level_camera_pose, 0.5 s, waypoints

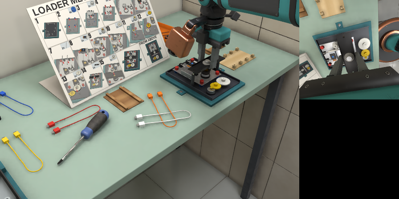R 176 529 891, 1 100 0, 67 -1 -74, 37. Base. Camera 1460, 0 61 80, 100 0 0
R544632473501600500567499426037 B500500500

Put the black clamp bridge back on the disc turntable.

R544634473500600500567500426000
